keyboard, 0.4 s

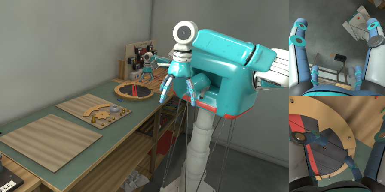R 55 554 1623, 0 100 2, 75 1 -66, 47, tips 0 -30 111, 96 0 108, 0 30 111, -92 0 112. L 131 262 618, 0 100 0, -65 0 76, 126, tips 0 73 123, 73 0 123, 0 -73 123, -73 0 123. Base. Camera 1504, 3 40 92, 100 -7 0

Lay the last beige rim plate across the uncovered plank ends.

R> a76 s92 e1 x1
